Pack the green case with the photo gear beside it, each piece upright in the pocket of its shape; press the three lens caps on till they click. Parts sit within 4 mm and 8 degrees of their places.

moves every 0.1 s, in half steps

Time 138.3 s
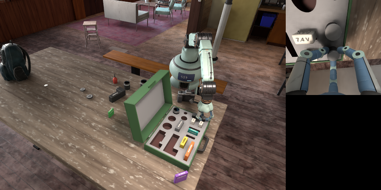C537 R601713471511599507587487548025t500479646i517509647m481511646e599611544

Rt500506498i495497498m507495497
Rt500502499i498499499m502498499
Rt500499500i501501500m499501500
Rt500497500i503502500m497502500
Rt500495500i504502500m496502500
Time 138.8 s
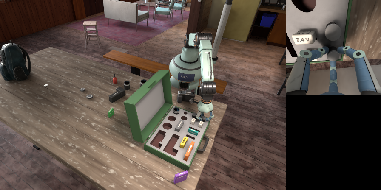C537 R601714471511599507587487548029t500477647i518510647m479512646e599611544

Rt500495500i506503500m495503500
Rm498501500
R500500500i503502500
R500498500
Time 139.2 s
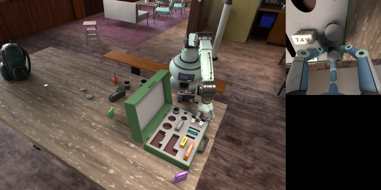C537 R601714471511599507587487548039t500472647i524513647m476514646e599611544

R497480499
R495460497500502500500
R494446500500504500500
R489438506500506500500t500504500i496498500m504498500
